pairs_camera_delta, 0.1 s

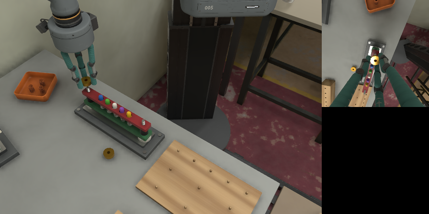R -216 -79 842, 1 64 77, -37 -72 59, 30. Base. Camera 737, 0 -64 -77

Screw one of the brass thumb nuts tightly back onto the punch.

position x=-1 y=+5 z=+6 grip=-9 | base forward=+0 left=+0 turn_left=+0.0
